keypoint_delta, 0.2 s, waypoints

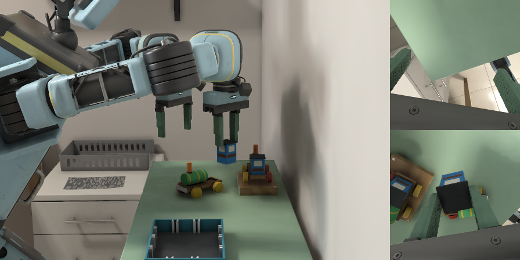R 71 353 1506, 0 100 -1, -74 0 -67, 38. L -64 389 1803, 0 100 0, -59 0 -81, 110. Base. Camera 509, 0 21 98, 100 2 0

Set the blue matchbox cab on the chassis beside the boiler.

R481502546497500497502500505 L500500500
